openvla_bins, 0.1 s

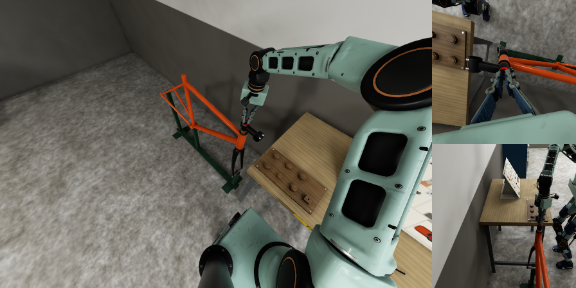R 152 -123 708, -1 54 84, -94 -29 17, 9. Base. Camera 684, 0 -53 -85

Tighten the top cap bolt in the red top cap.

128 128 128 128 152 166 0 128 128 128
